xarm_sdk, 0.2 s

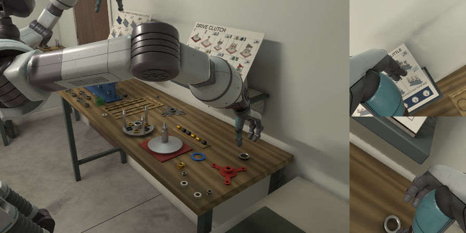R 814 -500 95, 0 0 -100, 100 0 0, 56, tips 22 20 153, 34 96 155, 9 97 155. L 691 430 541, 0 0 -100, -100 0 0, 119, tips 21 14 152, 30 -130 154, 6 -130 154. Base. Camera -63 -1184 702, 54 73 -42, 80 -60 0
right.set_servo_cartesian([814.2, -499.9, 94.9, 180.0, 0.3, 90.2])
right.set_gripper_position(400)
right.move_thumb(21.5, 19.9, 153.4)
right.move_index(33.8, 96.1, 154.5)
right.move_middle(8.7, 96.6, 154.5)
left.set_servo_cartesian([690.9, 430.5, 541.2, 180.0, 0.2, -90.0])
left.set_gripper_position(850)
left.move_thumb(21.5, 13.7, 151.9)
left.move_index(29.9, -129.7, 153.6)
left.move_middle(5.8, -130.2, 154.5)
base.move(0.0, 0.0, 0.0)

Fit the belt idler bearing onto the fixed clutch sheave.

right.set_servo_cartesian([817.1, -499.5, 54.9, 179.9, 0.3, 90.8])
right.move_thumb(21.6, 20.1, 153.4)
right.move_index(33.7, 95.7, 154.8)
left.set_servo_cartesian([691.8, 430.1, 541.0, 179.9, 0.2, -90.0])
